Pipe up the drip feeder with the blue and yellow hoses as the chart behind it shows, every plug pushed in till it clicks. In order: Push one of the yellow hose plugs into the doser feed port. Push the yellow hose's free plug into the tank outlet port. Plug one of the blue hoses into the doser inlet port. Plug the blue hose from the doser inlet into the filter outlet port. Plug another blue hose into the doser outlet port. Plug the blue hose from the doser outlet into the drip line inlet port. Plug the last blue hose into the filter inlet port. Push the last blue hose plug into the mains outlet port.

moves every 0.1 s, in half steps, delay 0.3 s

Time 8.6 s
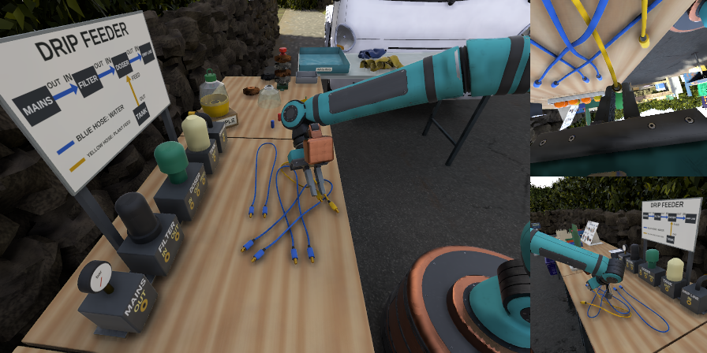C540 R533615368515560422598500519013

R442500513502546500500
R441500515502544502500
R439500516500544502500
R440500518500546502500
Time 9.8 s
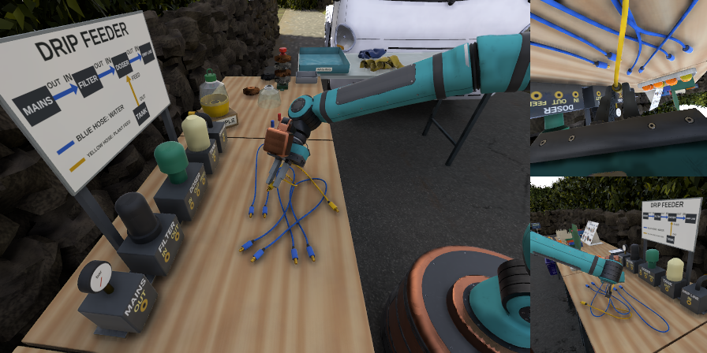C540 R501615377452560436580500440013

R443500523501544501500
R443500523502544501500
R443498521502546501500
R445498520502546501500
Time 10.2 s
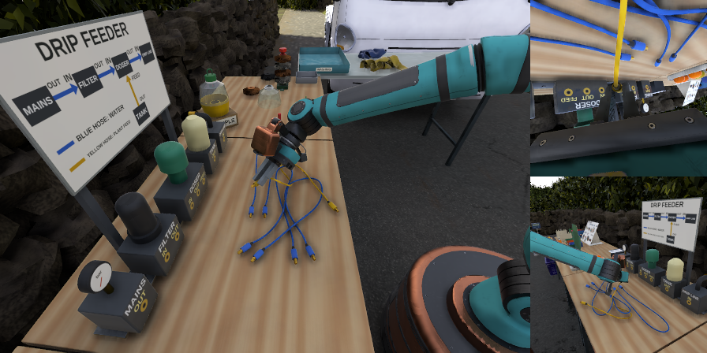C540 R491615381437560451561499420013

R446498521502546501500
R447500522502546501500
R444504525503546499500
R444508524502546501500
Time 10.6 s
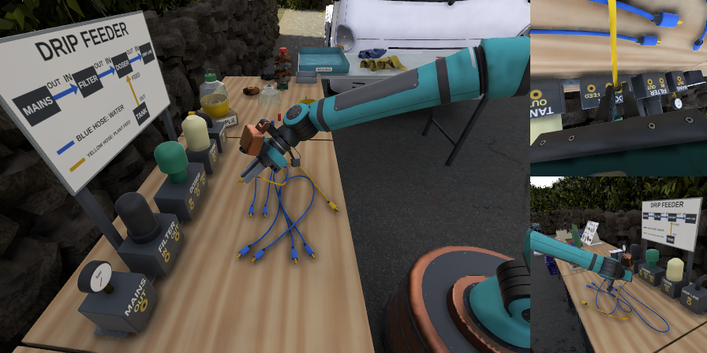C540 R481615385426560470537499407013

R436520522502544500500
R433530519502544500500
R439534516502536500500
R452530510502526502500
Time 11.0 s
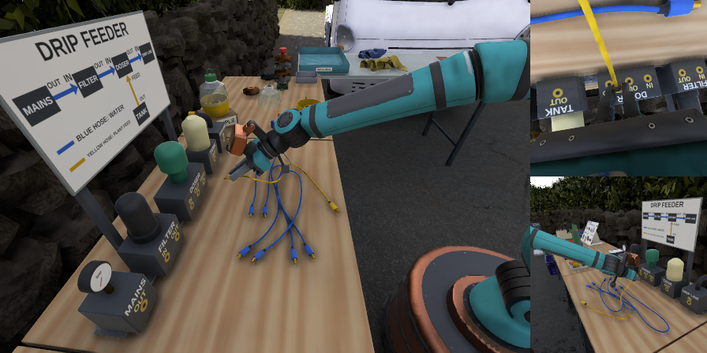C540 R470616390421560492510499400013

R474518504
R490508499
hold
R502496498500500500500
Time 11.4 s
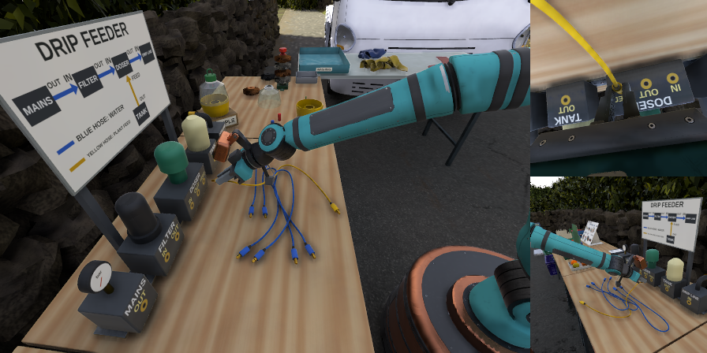C540 R460622393421560508489500401013

hold
hold
hold
R488498501
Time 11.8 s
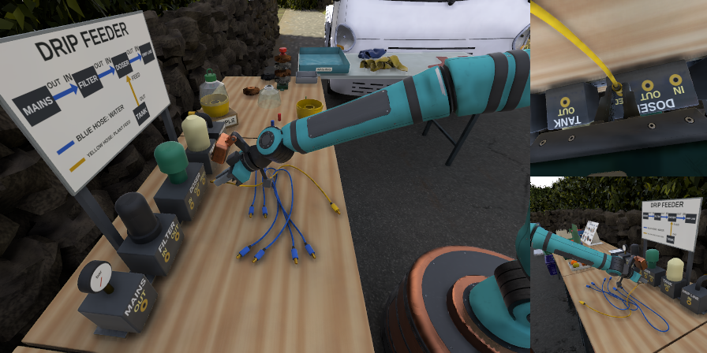C540 R459623393420560509488500401013

R476498503
R470498503
R476498501
R480496500
R482496500
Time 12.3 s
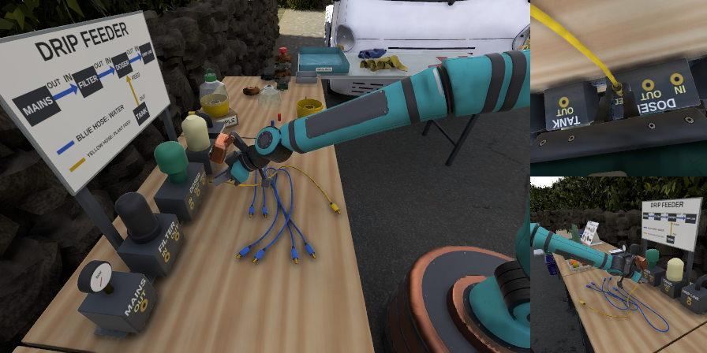C540 R458623393421560509488500401013

hold
hold
hold
R486496502
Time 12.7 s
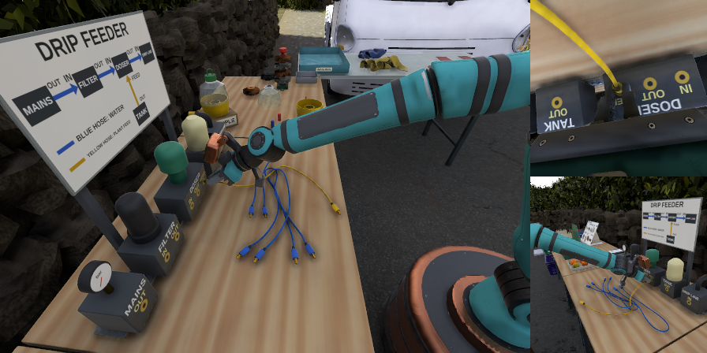C540 R453623394421560509488500401013

R476498503
R472498503
R474498503
hold
R480498502
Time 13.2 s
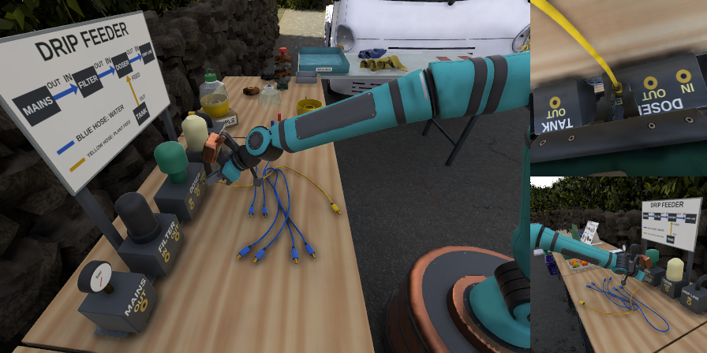C540 R452623394421561509489500401013

hold
hold
R494498501
R504498500
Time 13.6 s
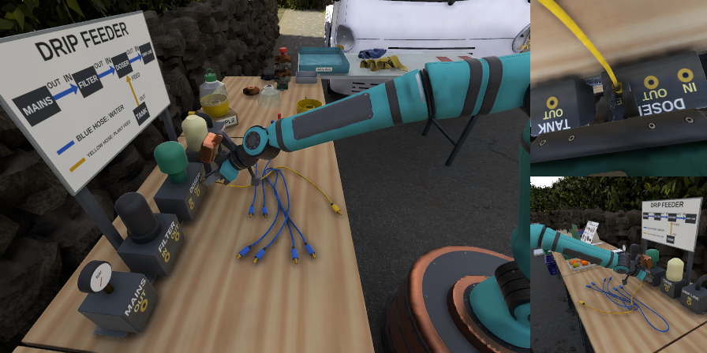C540 R451623394422561509489500401013

R506498499
hold
hold
R504496498500500500517
hold
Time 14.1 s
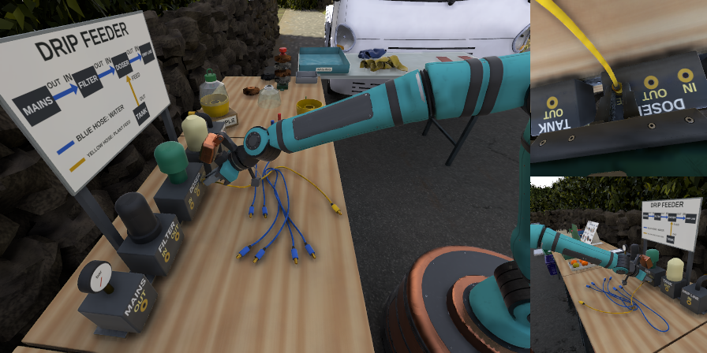C540 R451623394421560509488500401013

R504496500
hold
hold
hold
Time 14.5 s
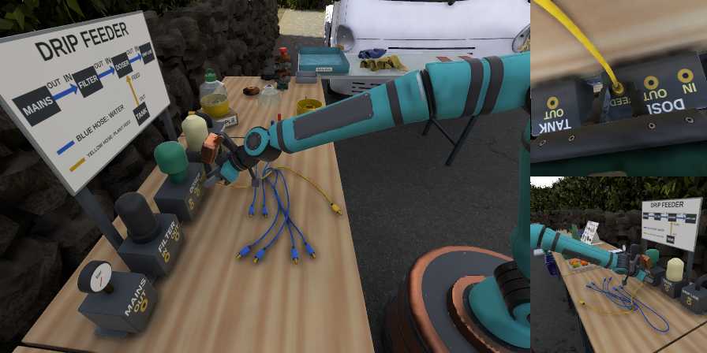C540 R451623394421560509488500401030

R521478493500490500500
R543458489500480500500
R569438485500468500500
R583436482500460500500
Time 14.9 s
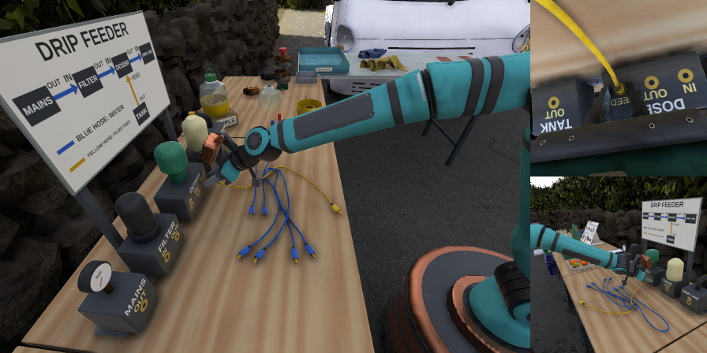C540 R451623394421560509488500401030

R588452482500456500500
R587466482500454502500
R584482483500452502500
R582490483500452500500
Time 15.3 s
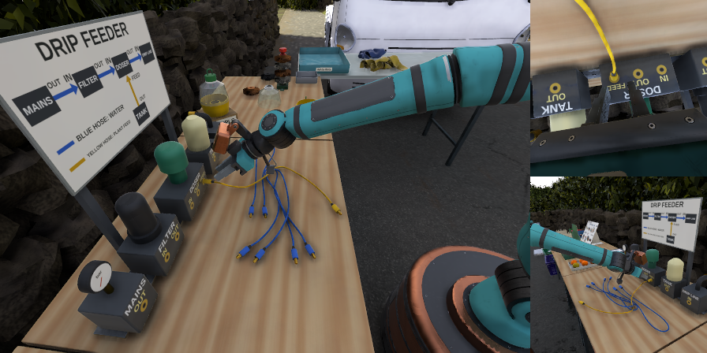C540 R463614392420560494508500400030

R584494487498452499500
R585498487498452499500
R584500485498452499500
R583500486500452500500
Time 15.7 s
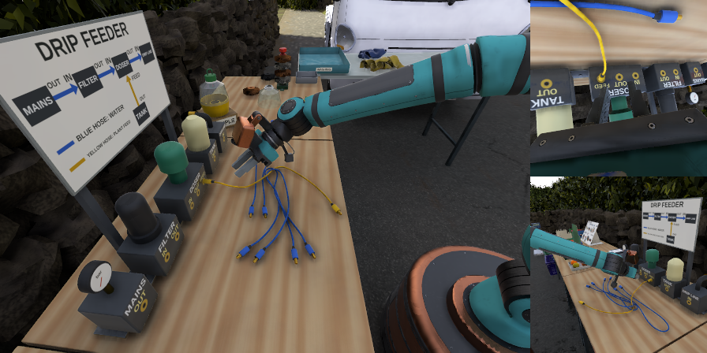C540 R478611389425559472535501406030

R585500486500452500500
R587500488498452499500
R587500488498452499500
R587500489499452499500
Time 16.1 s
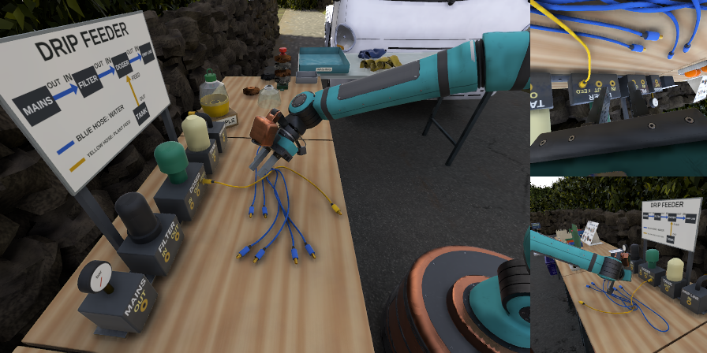C540 R492611387435559452560501420030

R587500488499452499500
R588500489499452498500
R590500489499452498500
R590500492499452498500
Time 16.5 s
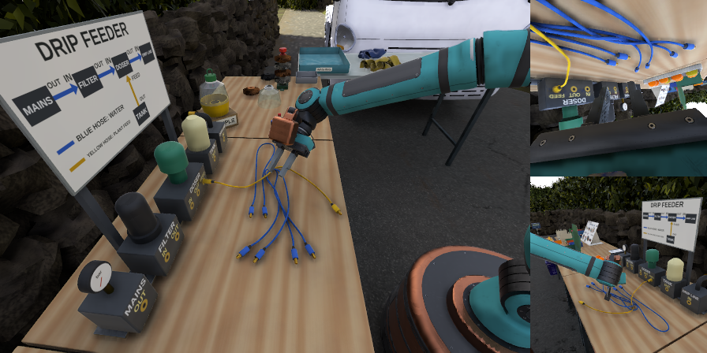C540 R507611385451559435580501441030

R589500492499450498500
R589502490499450498500
R587504491499452498500
R586508492498452499500
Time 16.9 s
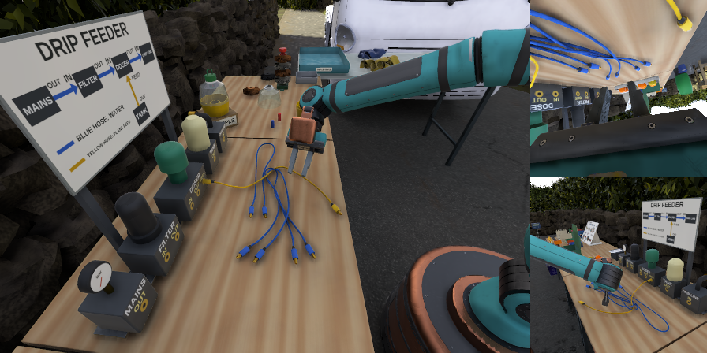C540 R522611384472558424594501466030

R580520491498452498500
R569532487500452498500
R550546485500460498500
R529552483500468498500
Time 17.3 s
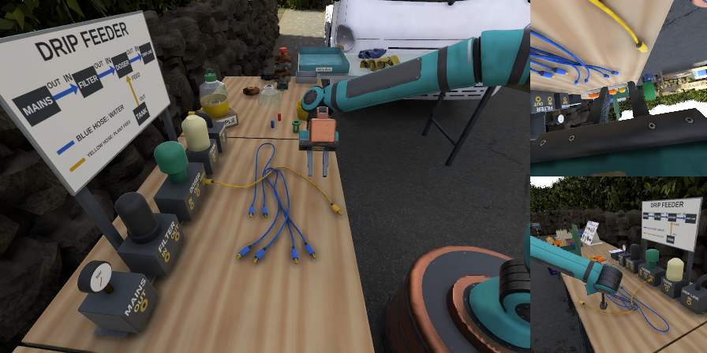C540 R537612382495557418600501494030

R513540487
hold
R503502496502498500500
R502498498
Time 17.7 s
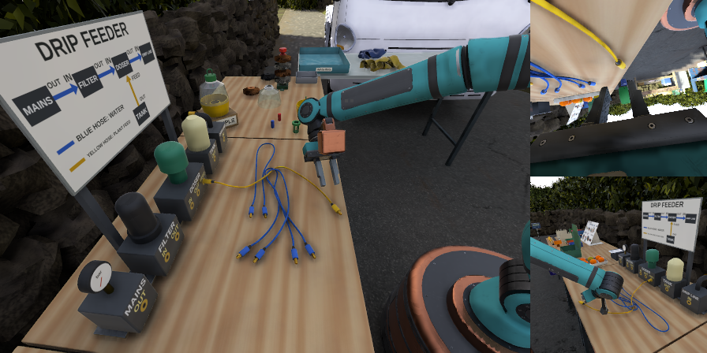C540 R545620380514557419599500517030

hold
R503498496500498500500
R507500483500490500500
R512504468500480500500
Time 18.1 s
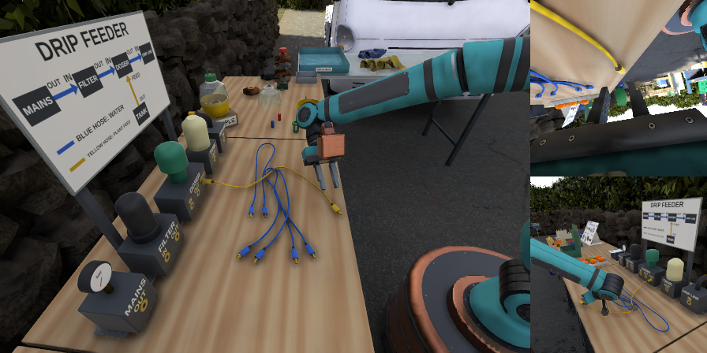C540 R546622380515557420598500519030

R518512453500472498500
R519520449500470500500
R514536458500476500500
R510546472500486500500
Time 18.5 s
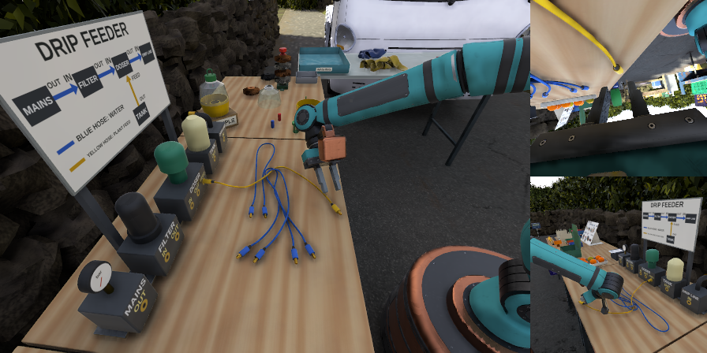C540 R547622376521557421597500526030

R506544485
R505530493500498500500
R503514497
hold
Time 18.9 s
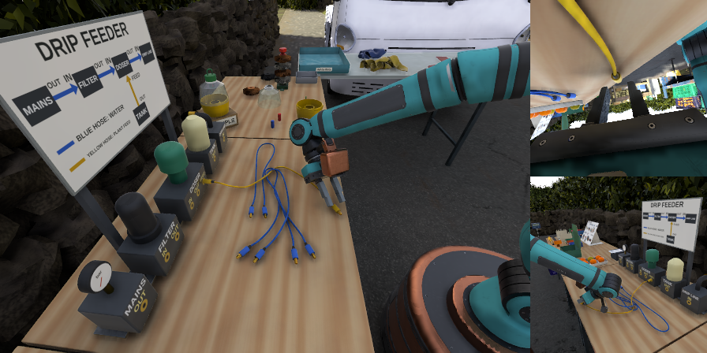C540 R549629370532557424592500538030

hold
R501496498500500500470
hold
hold
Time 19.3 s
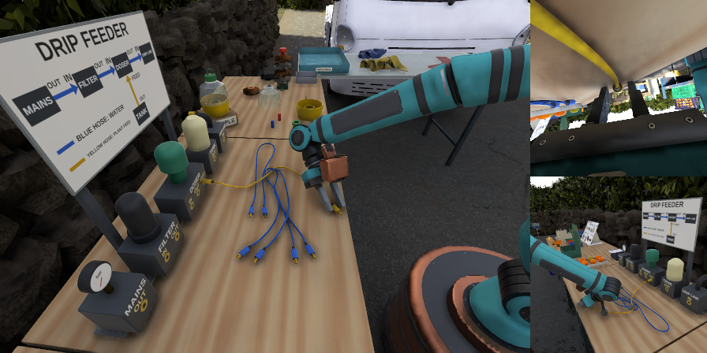C540 R549632369532557424592500539030

hold
R503498499
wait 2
R501478498502506501500
R497454497502514501500
R491422501502526501500
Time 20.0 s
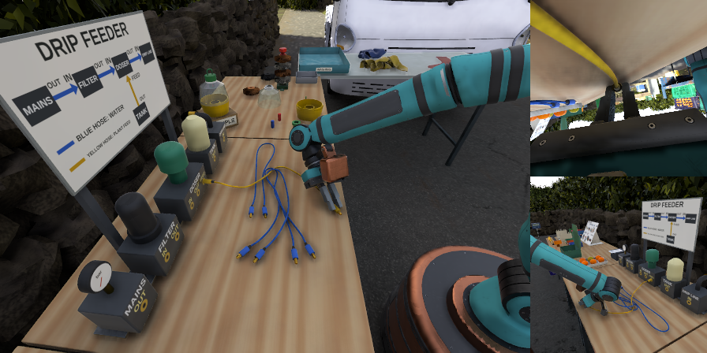C540 R549632369532557424592500539013

R481410504500536500500
R468420514500542500500
R454442523500546500500
R442468531500546502500
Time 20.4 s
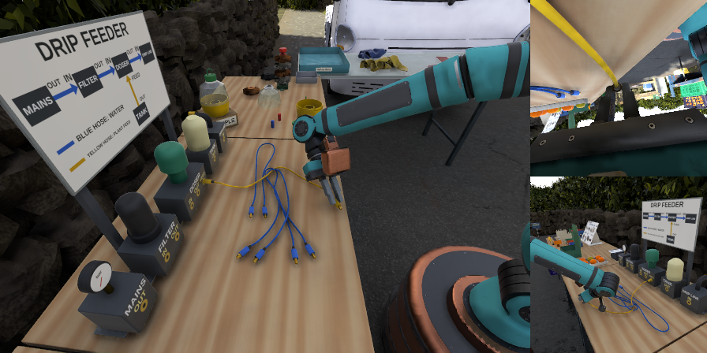C540 R548624369525558422595499530013

R436482538498548502500
R431492540500546502500
R430496540500546500500
R429498542500546500500
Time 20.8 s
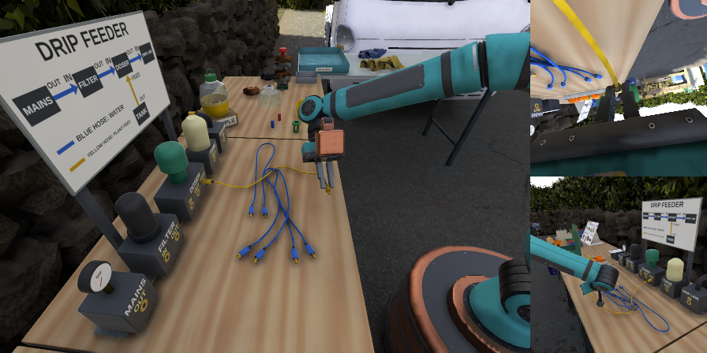C540 R540615374503558418600499503013

R430500545500548502500
R430500546500548502500
R430502546502548501500
R430500546503546501500
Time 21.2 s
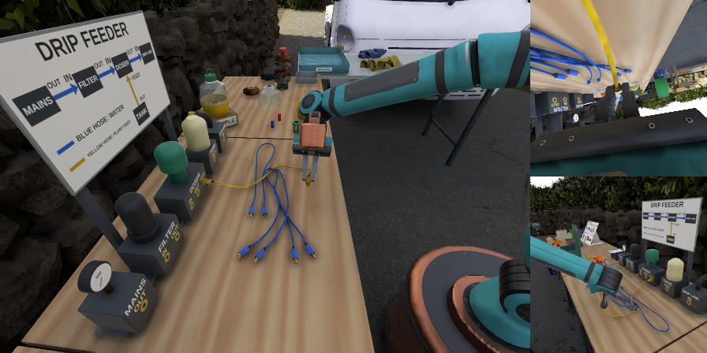C540 R527614381480557420597499475013

R429502546503546501500
R430500547501546502500
R431500549501548502500
R431500548501548502500
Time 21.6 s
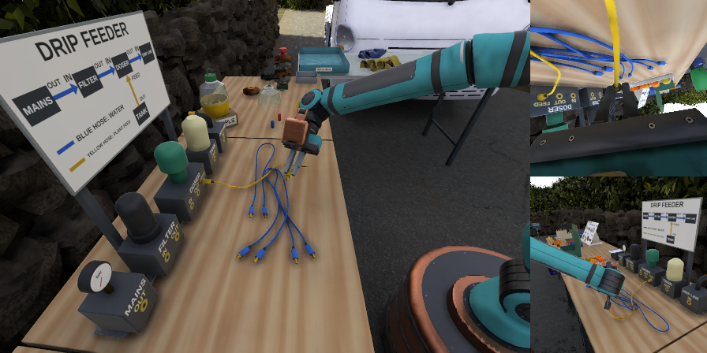C540 R516614389461557428588499452013

R431500549501548502500
R433500549501548501500
R433500550502548501500
R433500550502546501500
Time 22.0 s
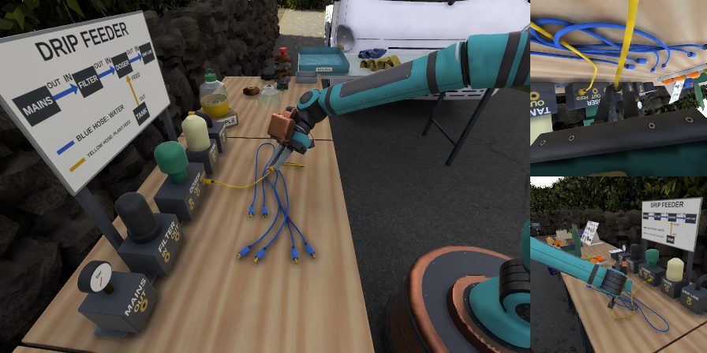C540 R502615399440557444568499427013

R433502549502546501500
R434502550502546501500
R435502549502548501500
R434502550502548501500
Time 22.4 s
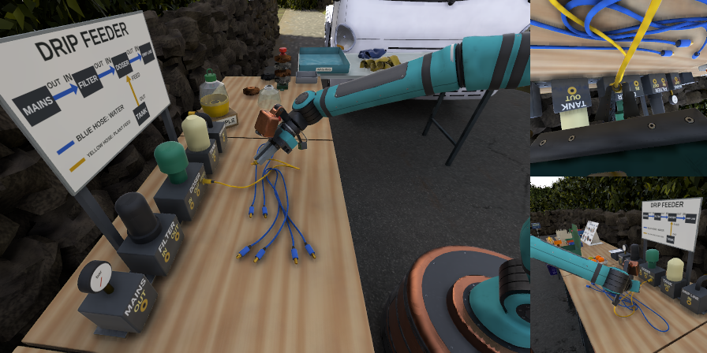C540 R490615408427557463545499411013

R434506547502546501500
R428518546502546500500
R426530538502544500500
R434536527502538500500
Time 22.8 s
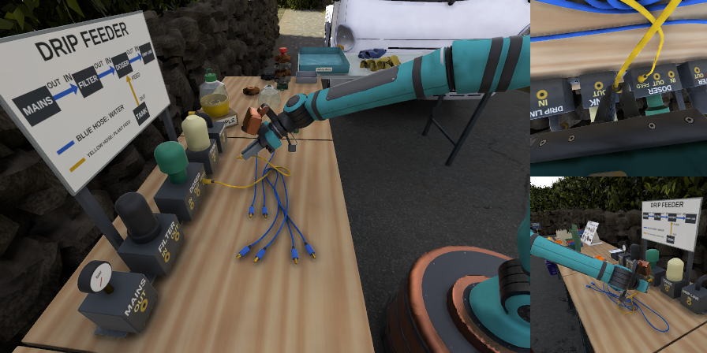C540 R478616417419557485518499402013

R450534515502526500500
R472520505502514500500
hold
hold
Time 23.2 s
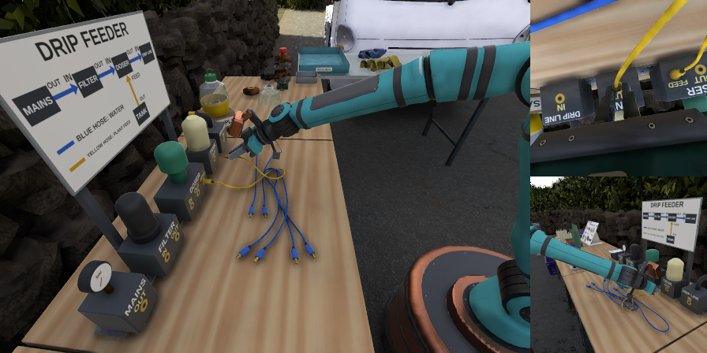C540 R465621424418558505493499400013

hold
R502498498
R500498498
R488498499
R476496501
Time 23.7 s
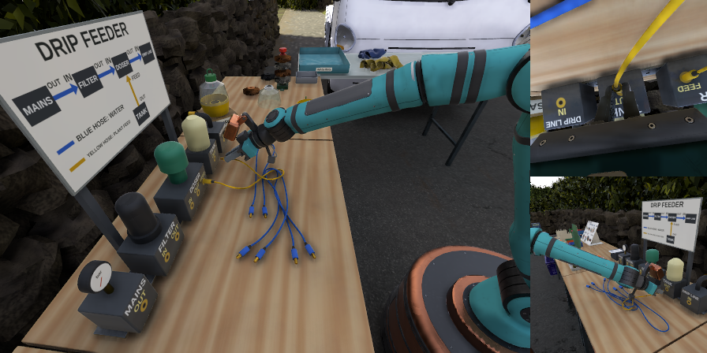C540 R463623424419558509489500401013

R472496501
R476496501
R480496500
R482498500
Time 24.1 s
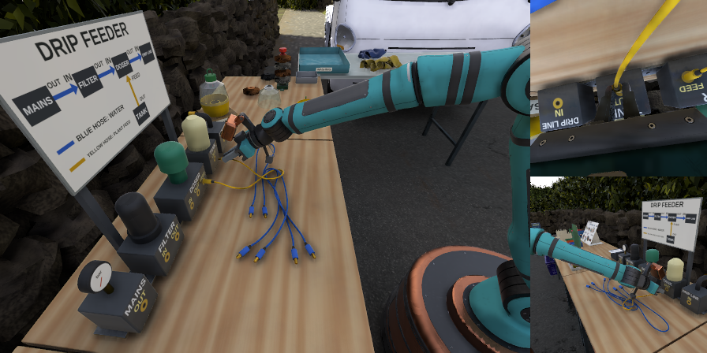C540 R460624424419558509489500401013

hold
hold
R494496499500500502500
hold
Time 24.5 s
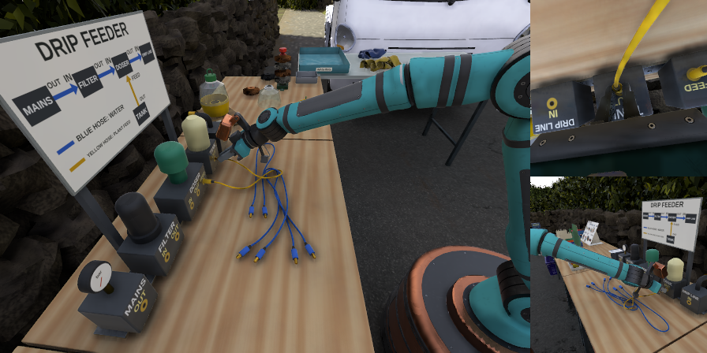C540 R457623425419558509489500401013

hold
R486496500
R476498501
R470498501
R472498501
R472498501
hold
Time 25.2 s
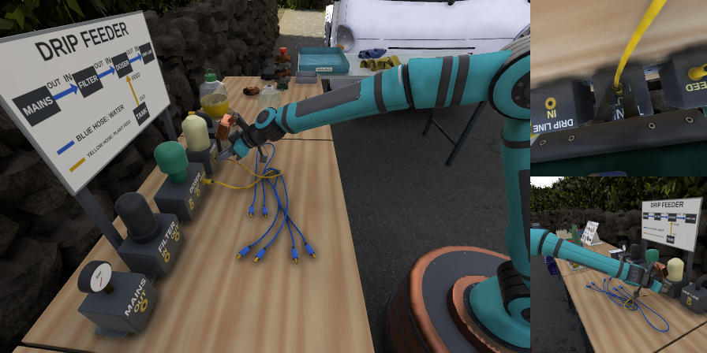C540 R456623425419558509489500401013

hold
hold
hold
R476498501
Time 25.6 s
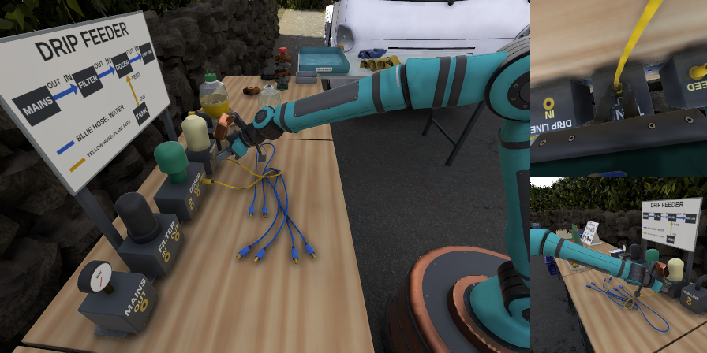C540 R455623425420559509489500401013

R472498501
hold
hold
hold
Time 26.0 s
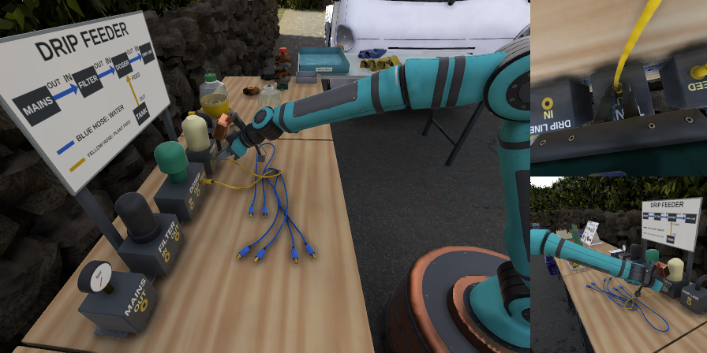C540 R454623425420559509489500401013

R490498499
R504498498
R506498497
hold
hold
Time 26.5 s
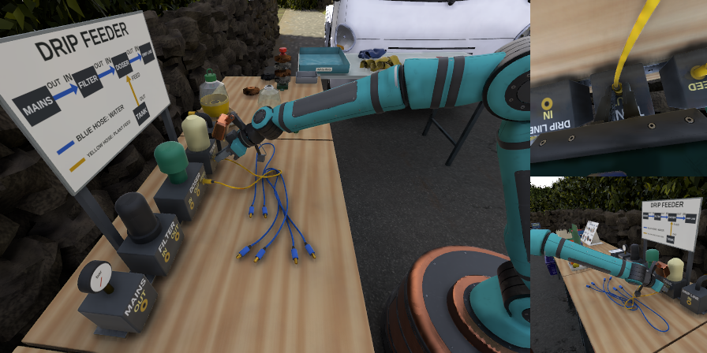C540 R454623425420559509489500401013

R504496496500500500517
hold
hold
R504496500
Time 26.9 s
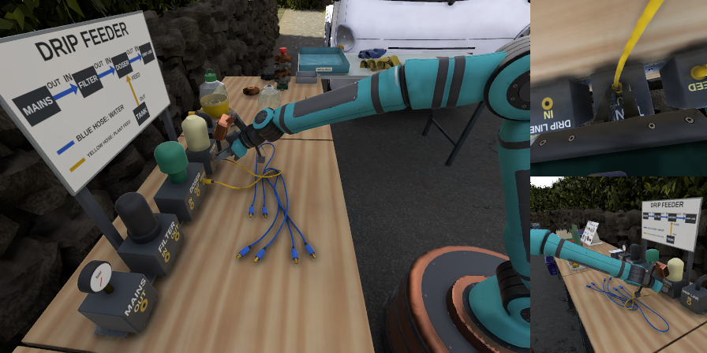C540 R454623425419558509489500401013

hold
hold
hold
R519478494500492500500
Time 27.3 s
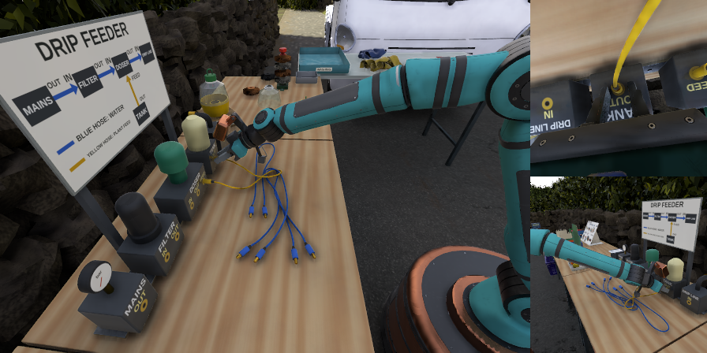C540 R455623425419558509488500401030

R539460489500482500500
R558440480500470502500
R564438471500462502500
R557450462500456500500
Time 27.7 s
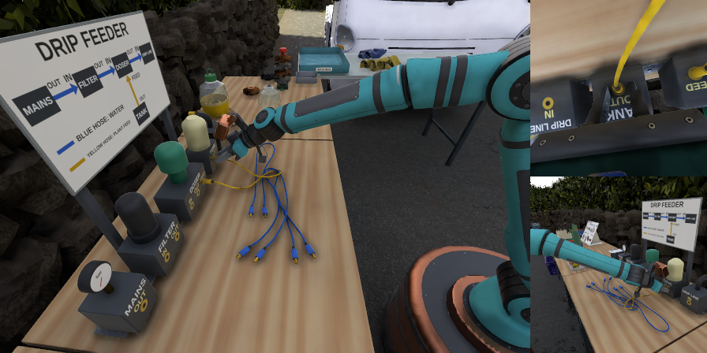C540 R456622425419558508491500400030

R547464458500454498500
R535482451500454498500
R527490448500454500500
R523494446500454500500
